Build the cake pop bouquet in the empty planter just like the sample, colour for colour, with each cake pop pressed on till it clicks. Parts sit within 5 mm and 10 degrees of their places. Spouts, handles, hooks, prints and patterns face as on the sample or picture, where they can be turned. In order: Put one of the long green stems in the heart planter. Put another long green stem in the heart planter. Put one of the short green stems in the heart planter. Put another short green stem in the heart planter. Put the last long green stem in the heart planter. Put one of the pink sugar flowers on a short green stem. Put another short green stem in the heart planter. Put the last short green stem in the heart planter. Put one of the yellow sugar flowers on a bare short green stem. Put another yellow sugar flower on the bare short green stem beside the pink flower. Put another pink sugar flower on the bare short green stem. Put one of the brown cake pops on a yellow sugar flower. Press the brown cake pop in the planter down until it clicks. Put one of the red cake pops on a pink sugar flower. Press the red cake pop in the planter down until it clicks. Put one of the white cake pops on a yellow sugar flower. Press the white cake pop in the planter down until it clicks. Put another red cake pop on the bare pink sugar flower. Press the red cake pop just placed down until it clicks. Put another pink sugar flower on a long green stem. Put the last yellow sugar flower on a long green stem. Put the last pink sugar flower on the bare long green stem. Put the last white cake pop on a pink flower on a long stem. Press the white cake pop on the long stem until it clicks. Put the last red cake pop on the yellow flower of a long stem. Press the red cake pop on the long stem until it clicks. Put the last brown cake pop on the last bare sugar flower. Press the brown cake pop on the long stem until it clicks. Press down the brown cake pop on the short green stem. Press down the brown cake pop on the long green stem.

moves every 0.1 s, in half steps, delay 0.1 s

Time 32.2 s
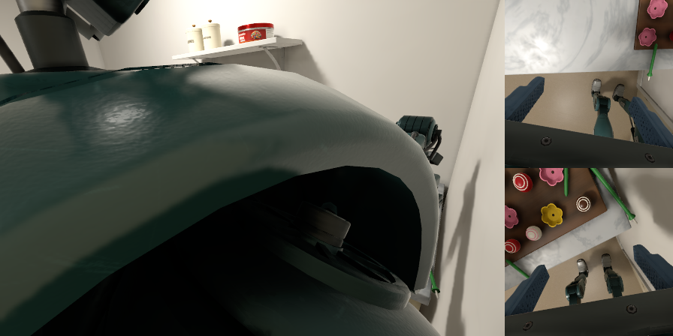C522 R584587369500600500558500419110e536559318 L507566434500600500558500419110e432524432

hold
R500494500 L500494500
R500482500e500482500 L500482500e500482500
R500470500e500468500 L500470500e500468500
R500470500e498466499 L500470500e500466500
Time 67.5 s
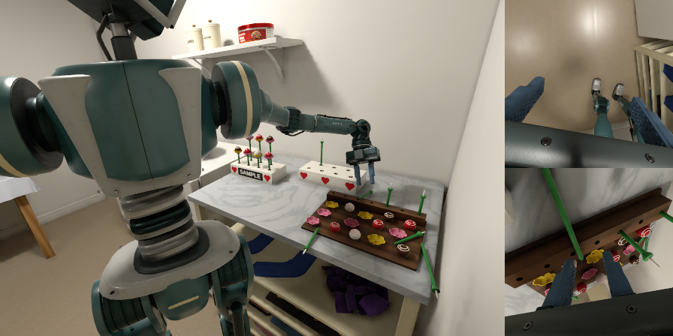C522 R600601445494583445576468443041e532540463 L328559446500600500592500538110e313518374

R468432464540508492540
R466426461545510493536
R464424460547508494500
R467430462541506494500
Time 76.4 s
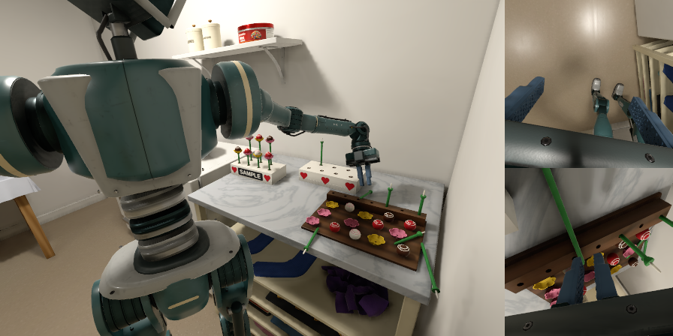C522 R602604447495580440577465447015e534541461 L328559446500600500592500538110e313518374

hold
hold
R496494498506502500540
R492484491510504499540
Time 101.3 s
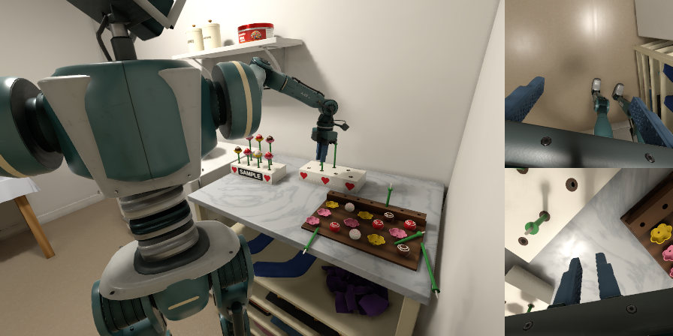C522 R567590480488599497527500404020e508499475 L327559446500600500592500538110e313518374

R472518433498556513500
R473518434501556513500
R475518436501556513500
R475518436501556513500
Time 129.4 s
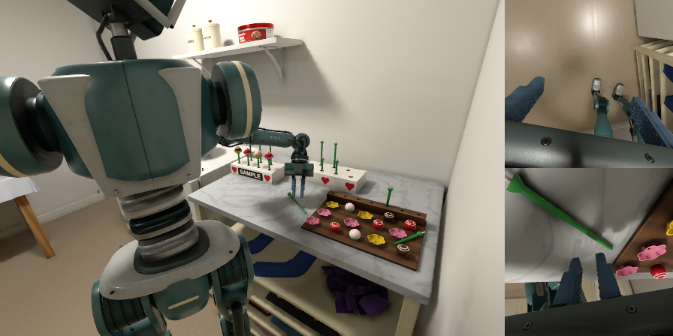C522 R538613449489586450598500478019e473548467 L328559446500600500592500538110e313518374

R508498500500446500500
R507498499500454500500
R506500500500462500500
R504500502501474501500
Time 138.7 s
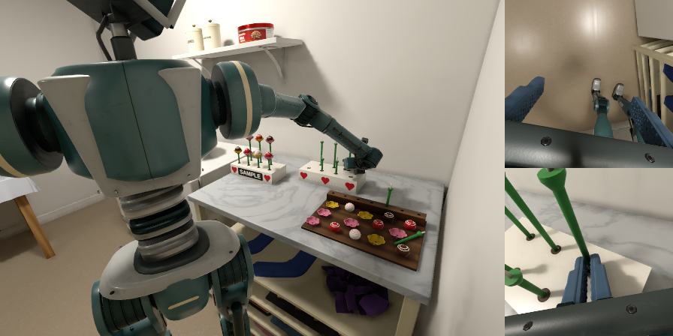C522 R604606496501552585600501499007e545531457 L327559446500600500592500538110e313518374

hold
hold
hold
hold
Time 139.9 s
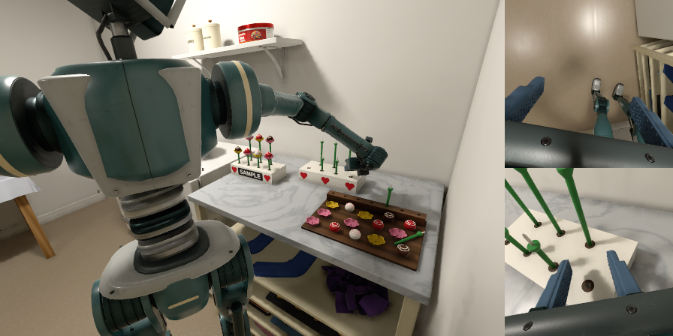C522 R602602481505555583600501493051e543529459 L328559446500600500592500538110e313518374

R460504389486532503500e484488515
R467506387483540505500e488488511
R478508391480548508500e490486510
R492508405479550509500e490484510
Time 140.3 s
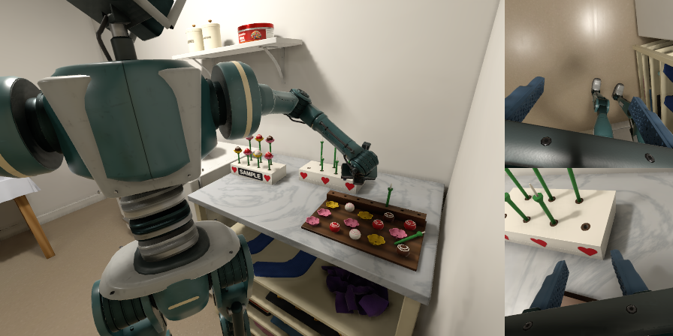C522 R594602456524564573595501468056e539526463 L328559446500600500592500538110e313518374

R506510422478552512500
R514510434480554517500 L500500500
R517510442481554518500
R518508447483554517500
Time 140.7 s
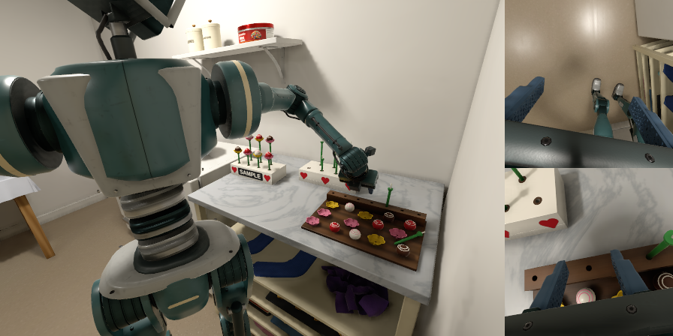C522 R594604438542577549575501434056e536523465 L327559446500600500592500538110e313518374

R517508445484554518500
R517508445487554521500
R515508447491554522500
R514506445492554524500
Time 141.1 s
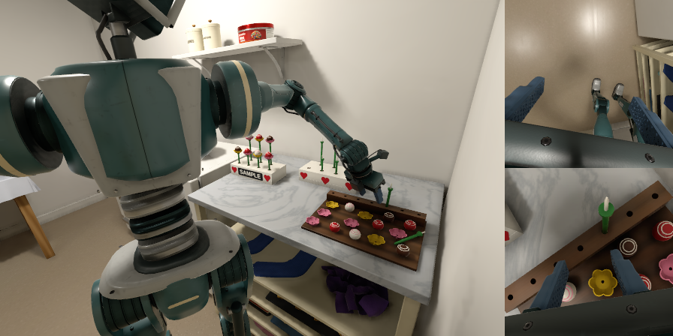C522 R598606426544587521542500409056e535518466 L327559446500600500592500538110e313518374

R513506447494554522500
R512506449497554523500
R510506452499554525500
R510506452502554526500
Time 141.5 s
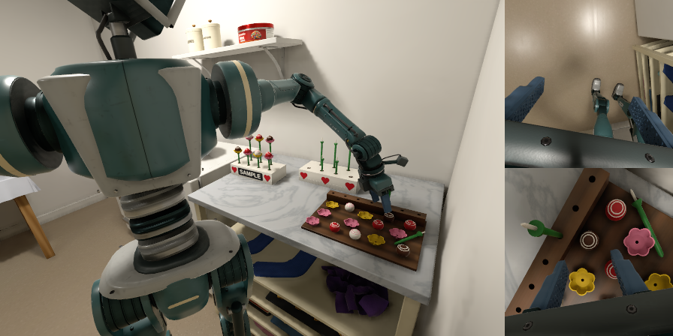C522 R601607415533595501502500400056e542514461 L327559446500600500592500538110e313518374

R510506452504554524500
R508504454508554523500
R510504455509552521500
R508504462509546519500
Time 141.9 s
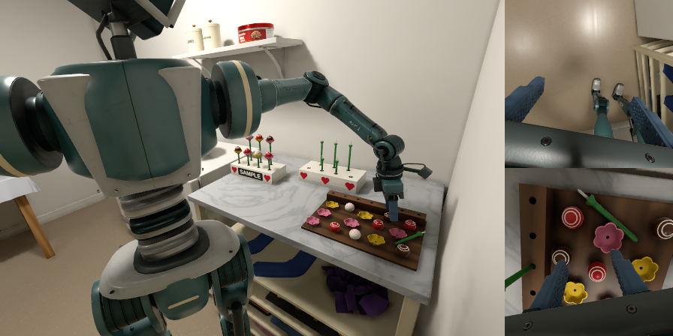C522 R603608404513599495462500407056e552513452 L327559446500600500592500538110e313518374

R506504472508538514500
R505502482505526509500
R503500489504516504500
hold
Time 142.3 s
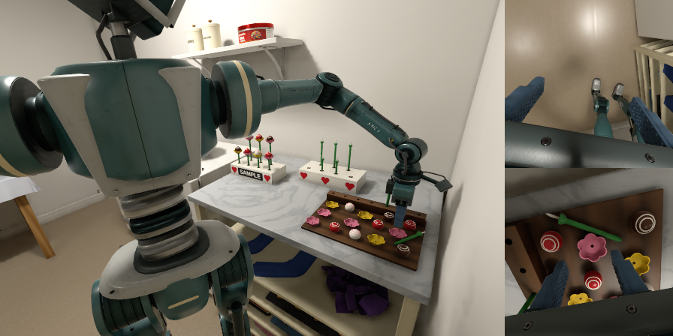C522 R605609397501600499438500422056e559515443 L328559446500600500592500538110e313518374

R500500497
R500500500500500500500
R500500500
hold
R500502500
R499510499
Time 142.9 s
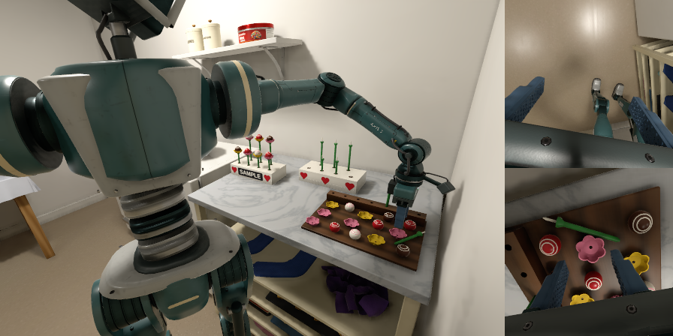C522 R605609397500600500435500424056e560515442 L327559446500600500592500538110e313518374

R496522498
R496536498
R499546501
R499538501
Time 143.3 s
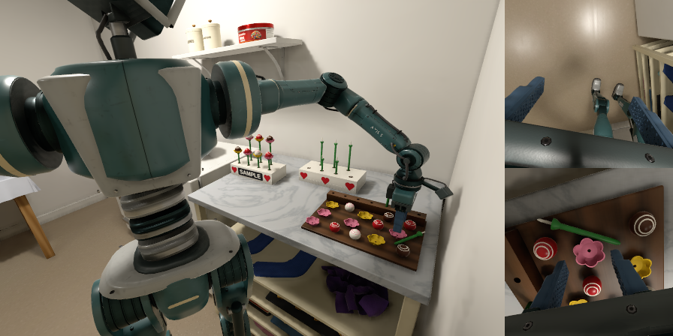C522 R604614396500600500435500424056e561515440 L327559446500600500592500538110e313518374

R499524501500500500497
R500512500
R500506500500500500497
R500502500
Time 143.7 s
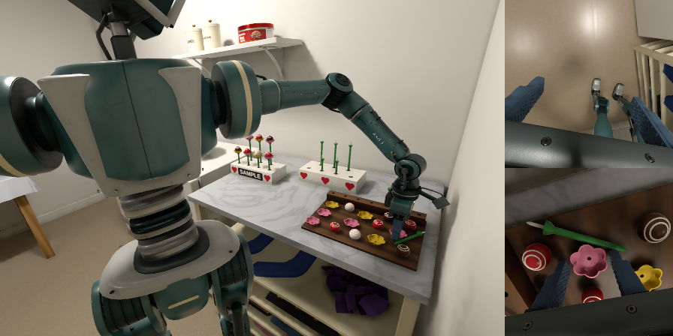C522 R604620397500600500435500424053e563516436 L327559446500600500592500538110e313518374

R500500500500500500497
hold
R500500500500500500497
hold
hold
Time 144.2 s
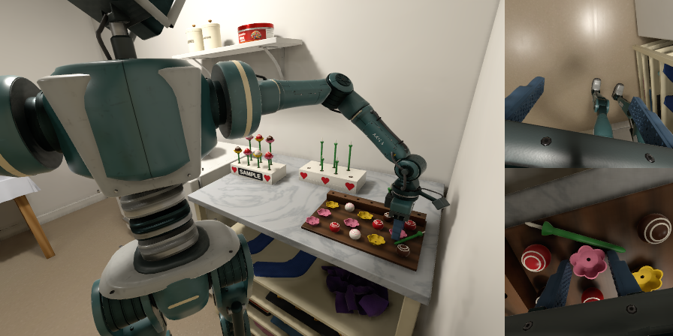C522 R604620397500600500435500424046e563516436 L327559446500600500592500538110e313518374

R500490500500500500497
R500474500
R498452504
R495436513500494500500
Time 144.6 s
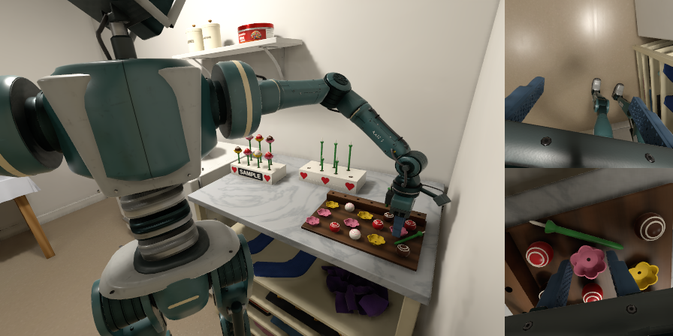C522 R604616397500600500435500424045e562515438 L328559446500600500592500538110e313518374

R489430544500482500500
R483434575500470500500
R478444596500460500500
R474452605501456501500
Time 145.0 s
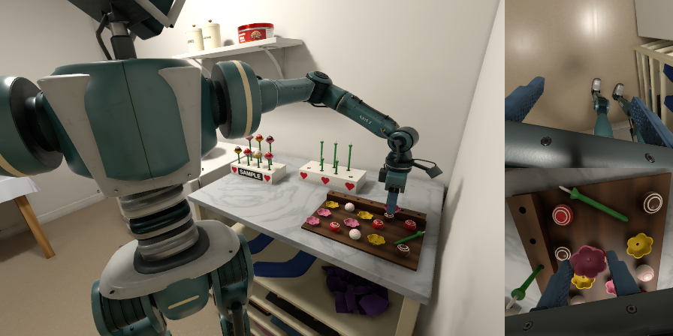C522 R601601408501600500449500414045e553513451 L327559446500600500592500538110e313518374

R472456607501454501500
R474456605500454500500
R475458607499456501500
R473462608499456501500
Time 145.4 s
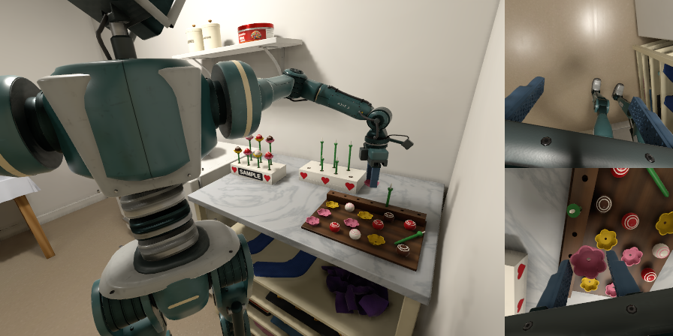C522 R595591432500600500481500402045e536510465 L328559446500600500592500538110e313518374

R473470608500454500500
R473476611501452501500
R472482613501452501500e446486519
R472488615500452500500e453490514
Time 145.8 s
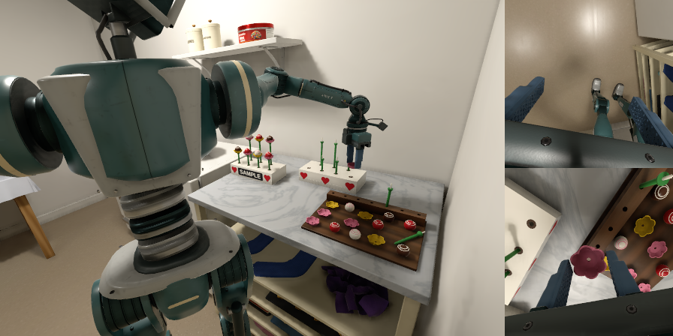C522 R590585456500600499517499401045e522507473 L327559446500600500592500538110e313518374

R472494615500452500500
R473498614500452500500
R473500611500452500500
R473500608501454501500
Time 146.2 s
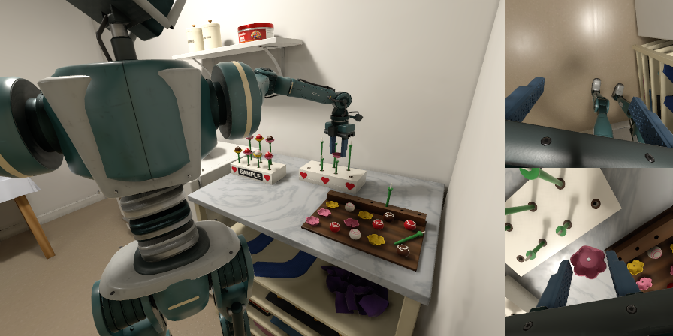C522 R583583481500600499552499414045e512507476 L327559446500600500592500538110e313518374

R477500594501460501500e496506501
R481500579501468499500e501504501
R487500553501478499500
R491502531501486501500
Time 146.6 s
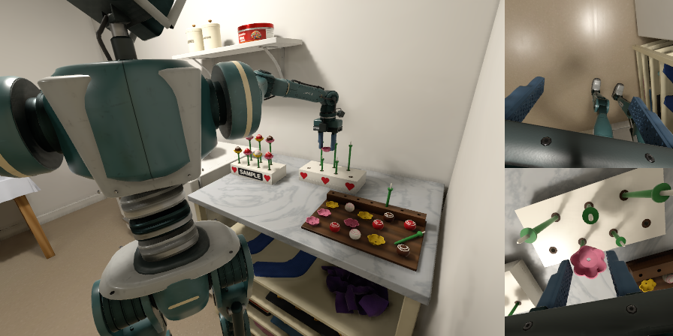C522 R579583501501600499573499432045e510509476 L328559446500600500592500538110e313518374

R497500514
hold
R500500500501500499500
hold
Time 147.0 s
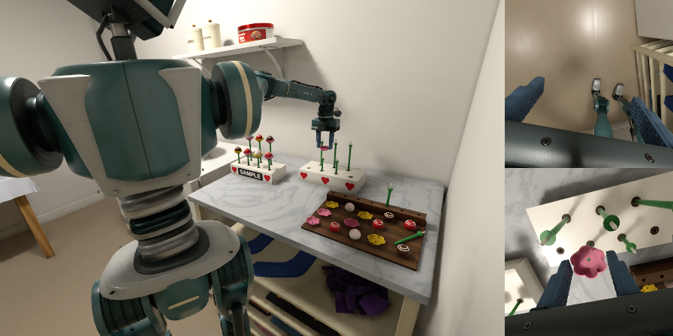C522 R578583504500600500576500435045e511509476 L328559446500600500592500538110e313518374

R500500500
hold
R499502496
R496504493
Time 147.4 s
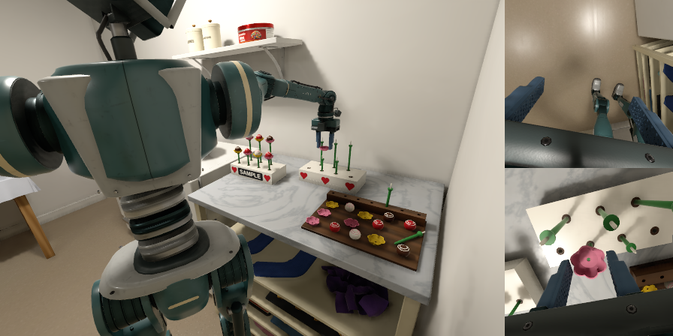C522 R578583503501600500576500435045e510509476 L328559446500600500592500538110e313518374

R493506493
R493506493
R495504491
R495504491
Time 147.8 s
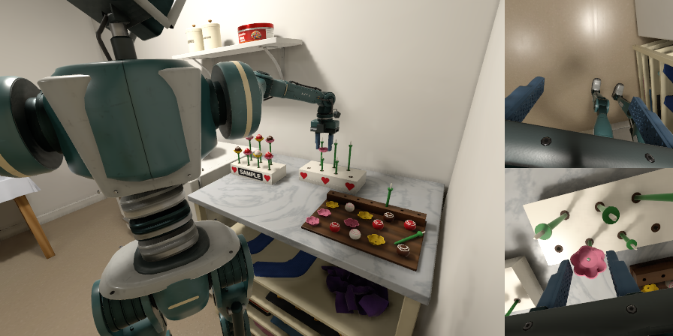C522 R577585502501600500576500435045e509509477 L327559446500600500592500538110e313518374

R493506493
R493506493
R497508494
R499510499
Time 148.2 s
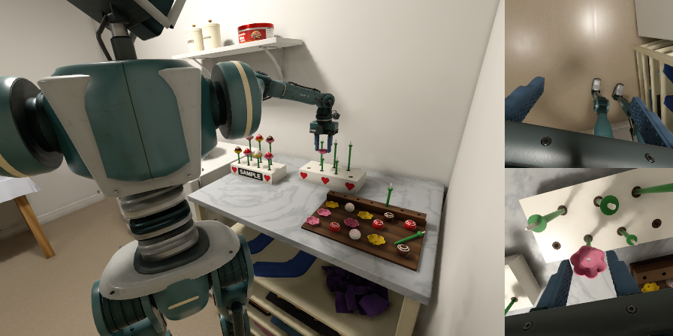C522 R575586500501600500576500435045e507509477 L327559446500600500592500538110e313518374

R500510500
R500510500
R500512500
R500512500
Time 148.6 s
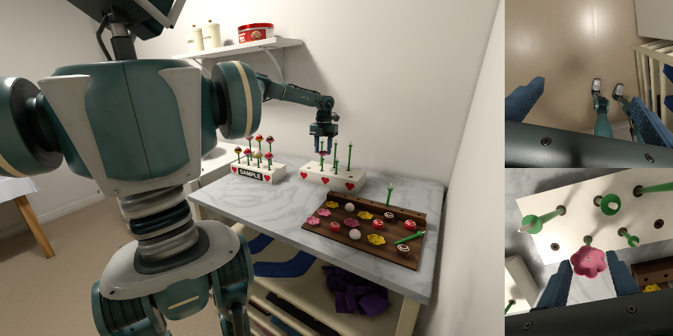C522 R575588500501600500576500435045e507510477 L327559446500600500592500538110e313518374

R500512500
R500512500
R501510501
R501510501
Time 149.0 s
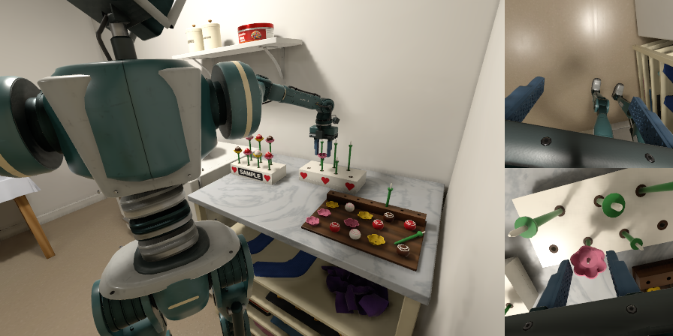C522 R575591500500600500576500435045e507512477 L327559446500600500592500538110e313518374

R500512500
R499510499
R500506500
R500500500
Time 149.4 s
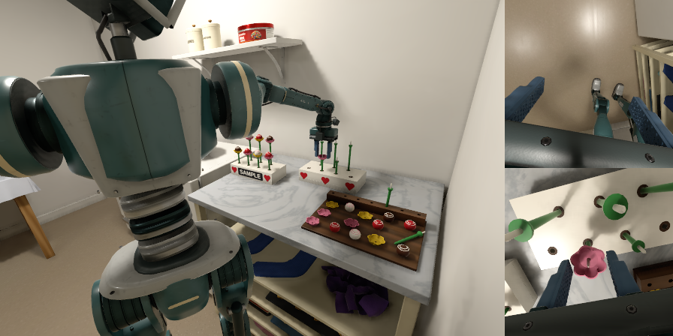C522 R575592500501600500576500435045e508513477 L327559446500600500592500538110e313518374

hold
hold
hold
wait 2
R500500500500500500508
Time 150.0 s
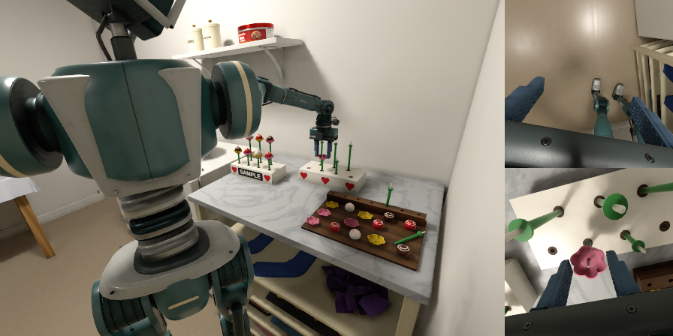C522 R575592500501600500576500435045e508513477 L327559446500600500592500538110e313518374

hold
hold
hold
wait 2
R500490500
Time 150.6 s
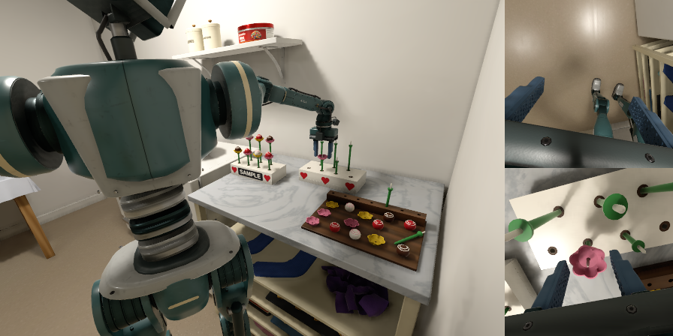C522 R575592500501600500576500435053e508513477 L327559446500600500592500538110e313518374

R500476500
R502454496499500501500
R507438485497502500500
R522444451493510501500
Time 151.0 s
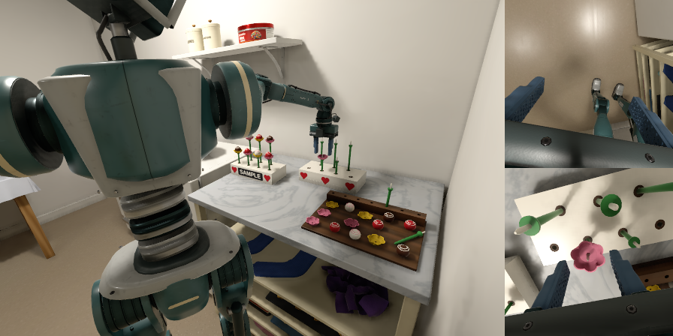C522 R575587500500600500576500435053e507511477 L327559446500600500592500538110e313518374

R537456417489518503500e524476493
R548466399487520504500e537478490
R548468396487520504461
R546468395487520504500
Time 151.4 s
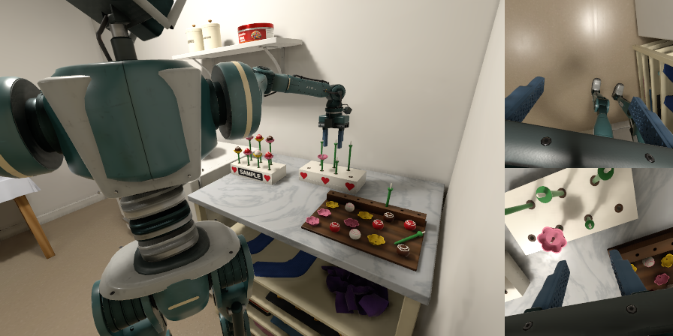C522 R583576484498600493569496428053e511505476 L328559446500600500592500538110e313518374

R546466395487520504500
R548466396486520505500
R546468398487520507500e561494475
R545468396487518507500e567494469
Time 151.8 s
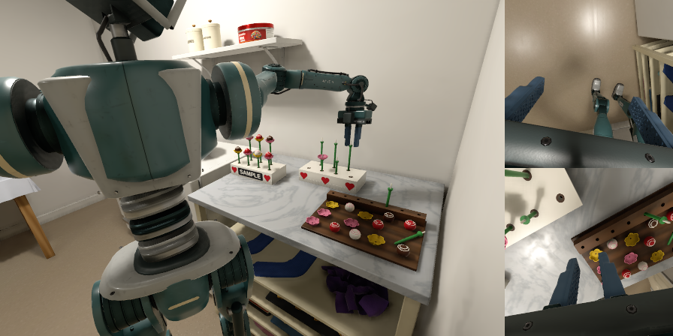C522 R593569461493598484557491418021e522504472 L327559446500600500592500538110e313518374

R546470395489518505500e566498465
R545478394489520505500
R542492393490518507500
R535518395490516507500
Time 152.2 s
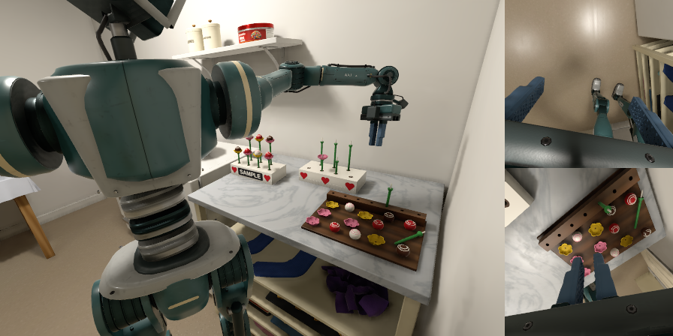C522 R603563438485596477545486412014e537504464 L327559446500600500592500538110e313518374

R528544402491514505500
R516570415494510506500
R507586427496506504500
R503596436497504500500
